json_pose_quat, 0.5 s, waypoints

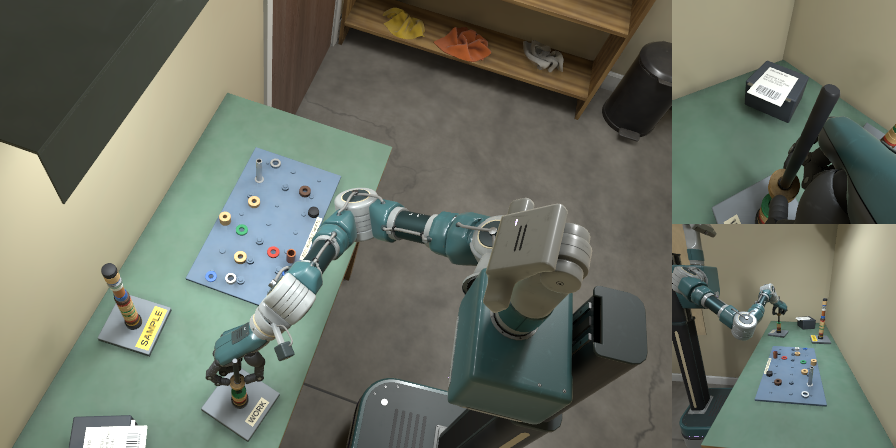R 487 131 141, -14 38 -91, 94 34 0, 14, tips 17 26 107, 18 66 108, 7 45 63, -11 43 56, -22 42 51. Camera 335 460 1332, 3 -52 -85, -97 -22 10
{"arm": {"position": [0.487, 0.131, 0.141], "rotation": [0.169, -0.563, -0.800, -0.120], "gripper": 0.014, "thumb": [0.017, 0.026, 0.107], "index": [0.018, 0.066, 0.108], "middle": [0.007, 0.045, 0.063], "ring": [-0.011, 0.043, 0.056], "little": [-0.022, 0.042, 0.051]}}

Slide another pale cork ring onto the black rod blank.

{"arm": {"position": [0.487, 0.131, 0.094], "gripper": 0.000, "thumb": [0.017, 0.030, 0.104], "index": [0.019, 0.059, 0.105], "ring": [-0.010, 0.042, 0.056], "little": [-0.021, 0.041, 0.051]}}
